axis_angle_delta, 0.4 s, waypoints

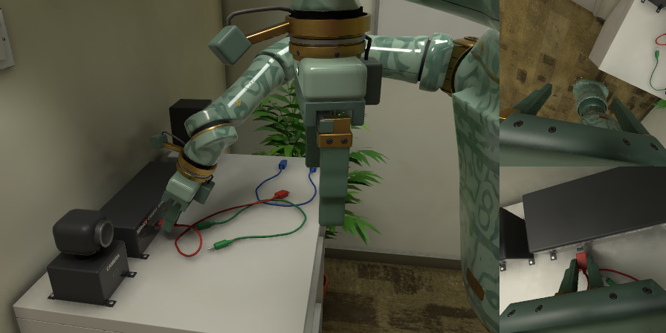R 672 -152 840, 45 -9 -89, -20 -98 0, 17. L 434 199 1089, 0 0 -100, 0 -100 0, 110. Base. Camera 488 591 1280, 4 -91 -41, -100 -2 -4

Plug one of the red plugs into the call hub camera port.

right position: 1.0 -0.2 -0.1; gripper: 0.0
left position: 0.0 0.0 0.0
base: 0.0 0.0 0.0
